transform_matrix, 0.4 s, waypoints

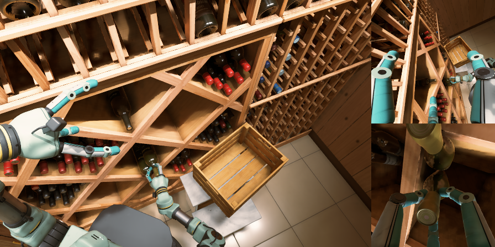R 513 110 331, 74 61 -28, -14 55 83, 22, tips 0 -20 146, 20 10 146, -12 8 144. L 294 49 1169, 76 -32 -57, -47 -87 -14, 142, tips 0 82 147, 71 -41 147, -71 -41 147. Camera 109 -243 1613, 48 20 -85, 36 -93 -1
right matrix: -0.653 -0.140 0.745 0.513 0.576 0.547 0.608 0.110 -0.492 0.825 -0.277 0.331; gripper: 0.022; thumb: 0.000 -0.020 0.146; index: 0.020 0.010 0.146; middle: -0.012 0.008 0.144
left matrix: 0.451 -0.474 0.756 0.294 -0.374 -0.870 -0.322 0.049 0.811 -0.137 -0.569 1.169; gripper: 0.142; thumb: 0.000 0.082 0.147; index: 0.071 -0.041 0.147; middle: -0.071 -0.041 0.147

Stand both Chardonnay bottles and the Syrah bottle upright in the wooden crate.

right matrix: -0.730 0.328 0.600 0.512 0.679 0.452 0.579 0.117 -0.081 0.830 -0.552 0.434; gripper: 0.007; thumb: 0.000 0.002 0.133; index: -0.013 -0.007 0.124; middle: 0.008 -0.005 0.129
left matrix: 0.450 -0.474 0.757 0.293 -0.374 -0.870 -0.322 0.049 0.811 -0.138 -0.569 1.169
